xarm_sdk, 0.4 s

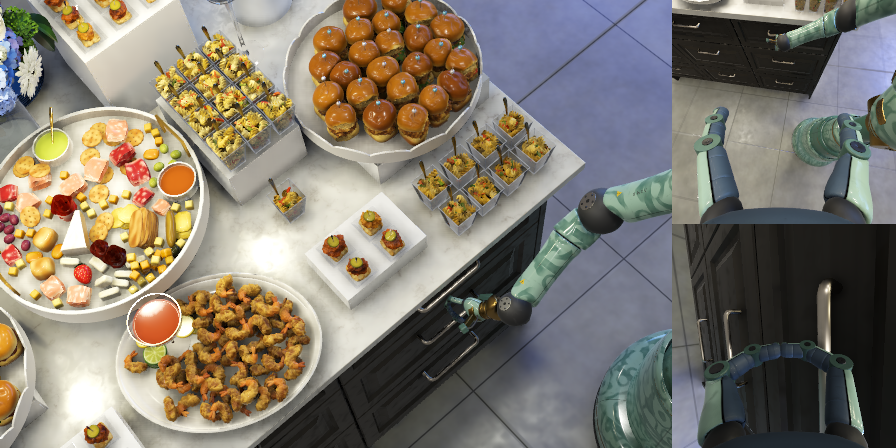R 432 -440 73, 42 -67 -61, 0 -67 74, 0, tips 0 -7 84, 0 2 84. L 286 92 475, 14 -74 -66, -99 -12 -7, 83, tips 0 50 96, 0 -49 97. Camera 889 126 1974, -19 -41 -89, -76 63 -13
right.set_servo_cartesian([432.4, -440.3, 72.5, 129.2, -16.3, 19.2])
right.set_gripper_position(0)
right.move_thumb(0.0, -6.9, 83.8)
right.move_index(0.0, 1.6, 84.0)
left.set_servo_cartesian([285.6, 92.1, 474.7, -174.0, -48.6, -87.4])
left.set_gripper_position(850)
left.move_thumb(0.0, 49.7, 96.4)
left.move_index(0.0, -49.4, 96.7)

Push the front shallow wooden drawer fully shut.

right.set_servo_cartesian([414.7, -377.5, 109.0, 133.8, -17.0, 16.8])
right.set_gripper_position(395)
right.move_thumb(0.0, -25.4, 84.9)
right.move_index(0.0, 24.8, 84.8)
left.set_servo_cartesian([285.5, 92.3, 474.7, -173.9, -48.6, -87.4])
